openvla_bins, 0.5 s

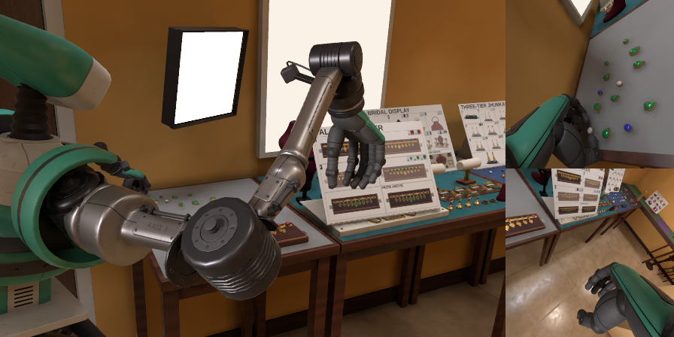R 157 20 792, -15 97 18, 69 -3 72, 36, tips 15 21 124, 21 72 125, 4 72 125, -12 73 122, -27 75 109. L -405 107 1576, 2 93 36, -64 29 -71, 12, tips 17 -28 107, 17 -66 107, 6 -43 74, -10 -40 66, -21 -39 60. Base. Camera 600, 2 -95 -31

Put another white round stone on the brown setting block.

128 128 128 128 128 128 96 128 128 128 128 128 128 128 128 128 128 128 128 128 128 128 128 131 129 128 128 128 20 128 124 128 128 131 129 128 128 128 128 128 128 128 128 128 128 128 128
